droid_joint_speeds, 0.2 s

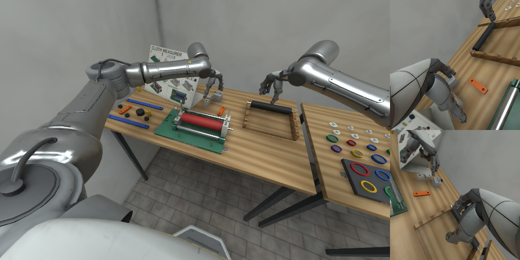R joints 76 46 -62 94 66 -65 35, 760 -97 182, 0 0 -100, 87 50 0, 64, tips 12 11 134, 25 91 136, 7 91 136, -11 92 131. L joints 75 51 -68 89 69 -56 32, 786 166 135, -1 -1 -100, -89 45 0, 103, tips 9 8 134, 26 -111 135, 7 -111 136, -11 -43 72. Torso joints 692. Base. Camera 132 28 540, 63 24 -73, 35 -94 0

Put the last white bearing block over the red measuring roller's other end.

[0.00, 0.00, 0.00, 0.00, 0.00, 0.00, 0.00, 0.38, 0.000, 0.000, 0.000, 0.000, 0.000, 0.000, 0.000, 0.000, 0.000, 0.000, 0.000, 0.000, -0.01, -0.17, -0.05, -0.38, -0.35, -0.09, 0.55, 0.00, 0.000, 0.000, 0.000, 0.000, 0.000, 0.000, 0.000, 0.000, 0.000, 0.000, 0.000, 0.000, 0.000, 0.000, 0.000, 0.00]
